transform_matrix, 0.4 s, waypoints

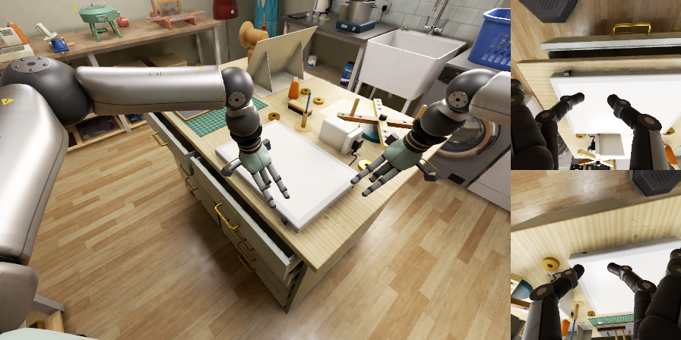R 638 -301 176, 16 14 -98, -65 76 0, 34, tips 0 -27 145, 23 102 129, 0 25 147, -23 101 131. L 573 60 174, 14 -16 -98, 76 65 0, 34, tips 0 27 145, 23 -102 129, 0 -25 147, -23 -103 129. Base. Head 8 46. Camera 135 10 672, 68 10 -72, 14 -99 0
right matrix: -0.742 -0.650 0.161 0.638 -0.635 0.760 0.141 -0.301 -0.214 0.003 -0.977 0.176; gripper: 0.034; thumb: 0.000 -0.027 0.145; index: 0.023 0.102 0.129; middle: 0.000 0.025 0.147; ring: -0.023 0.101 0.131
left matrix: -0.638 0.758 0.136 0.573 0.742 0.652 -0.156 0.060 -0.207 0.001 -0.978 0.174; gripper: 0.034; thumb: 0.000 0.027 0.145; index: 0.023 -0.102 0.129; middle: 0.000 -0.025 0.147; ring: -0.023 -0.103 0.129
base: 0.000 0.000 0.000
head: 0.144 0.803

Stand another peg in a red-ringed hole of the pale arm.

right matrix: -0.743 -0.650 0.160 0.639 -0.635 0.760 0.141 -0.301 -0.213 0.003 -0.977 0.175; index: 0.023 0.102 0.130; ring: -0.023 0.103 0.129
left matrix: -0.638 0.758 0.135 0.574 0.742 0.652 -0.156 0.060 -0.207 0.001 -0.978 0.174; gripper: 0.033; thumb: 0.000 0.026 0.145; index: 0.023 -0.103 0.129
base: 0.085 0.078 -0.003
